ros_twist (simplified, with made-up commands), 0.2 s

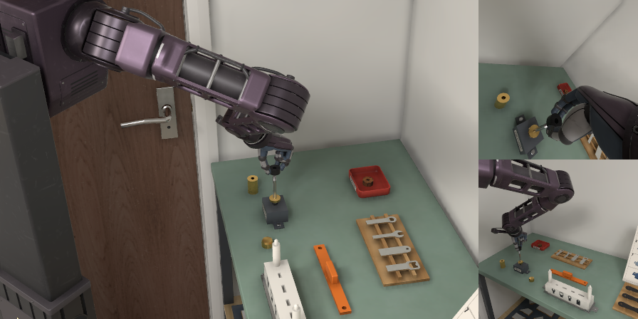R 403 -251 998, 0 0 -100, 98 -22 0, 19, tips 13 23 104, 20 54 105, 5 55 105, -9 36 47, -18 36 43. Base. Camera -754 -1163 2041, 62 54 -57, 64 -77 -4

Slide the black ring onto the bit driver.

twist: {linear: {x: -0.003, y: 0.004, z: -0.012}, angular: {x: 0.00, y: 0.00, z: 0.00}}
gripper: {position: 0.004}
thumb: {thumb_x: 0.000, thumb_y: 0.000, thumb_z: 0.000}
index: {index_x: 0.000, index_y: 0.000, index_z: 0.000}
middle: {middle_x: 0.000, middle_y: 0.000, middle_z: 0.000}
ring: {ring_x: 0.000, ring_y: 0.000, ring_z: 0.000}
little: {little_x: 0.000, little_y: 0.000, little_z: 0.000}
cmd_vel: {linear: {x: 0.000, y: 0.000}, angular: {z: 0.00}}
